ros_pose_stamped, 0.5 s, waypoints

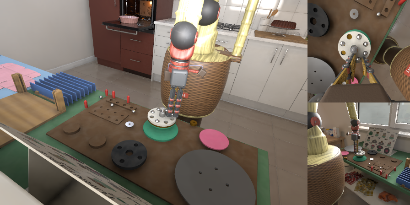R 441 26 100, 0 0 -100, -91 -41 0, 21. Camera 998 178 483, -78 -33 -53, -43 90 7
pose: {position: {x: 0.4411, y: 0.0256, z: 0.0995}, orientation: {x: -0.839, y: 0.544, z: 0.000, w: 0.002}}
gripper: {position: 0.0207}

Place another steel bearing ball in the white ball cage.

pose: {position: {x: 0.4405, y: 0.0210, z: 0.1482}, orientation: {x: -0.839, y: 0.544, z: 0.000, w: 0.002}}
